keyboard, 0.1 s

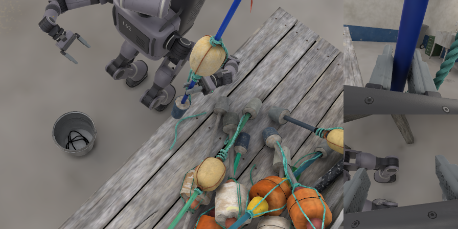R -288 1503 955, 71 63 -31, -53 19 -82, 94. L 222 1353 712, -91 -14 -40, -40 1 92, 25. Camera 2450, 10 91 39, 99 -11 0

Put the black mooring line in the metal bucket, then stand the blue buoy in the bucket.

L> a22 f3 w1 e3 l1 x24
